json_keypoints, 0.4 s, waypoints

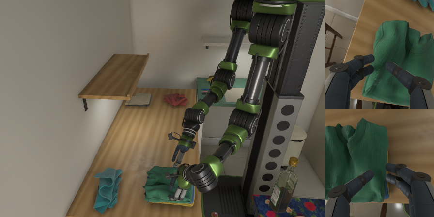R 416 339 104, 34 13 -93, -2 -99 -15, 21, tips 0 -19 145, 12 19 146, -12 18 147. L 424 509 100, 41 -11 -91, 21 -96 21, 20, tips 0 19 145, 12 -18 147, -12 -18 146. Base. Camera 395 1179 891, 8 -86 -51, -100 -9 -1
{"right": {"points": [375.3, 322.6, 215.5, 416.6, 358.6, 106.8, 415.9, 318.5, 100.8], "thumb": [0.0, -19.3, 145.3], "index": [11.5, 18.6, 146.3], "middle": [-11.5, 18.1, 146.6]}, "left": {"points": [374.9, 522.1, 209.1, 428.0, 489.8, 104.5, 419.8, 528.0, 96.2], "thumb": [0.0, 19.4, 145.4], "index": [11.5, -17.7, 146.6], "middle": [-11.5, -17.5, 146.3]}, "base": [0.0, 0.0, 0.000]}

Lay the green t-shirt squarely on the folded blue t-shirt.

{"right": {"points": [366.5, 336.7, 203.7, 407.4, 372.1, 94.7, 406.7, 332.4, 89.0], "thumb": [0.0, -18.7, 145.8], "index": [11.5, 18.8, 146.6], "middle": [-11.5, 18.2, 146.5]}, "left": {"points": [358.1, 515.5, 200.2, 411.2, 483.5, 95.5, 402.9, 522.3, 87.3], "thumb": [0.0, 19.3, 145.9], "index": [11.5, -18.4, 146.9], "middle": [-11.5, -18.5, 147.0]}, "base": [-0.7, 0.1, 0.000]}
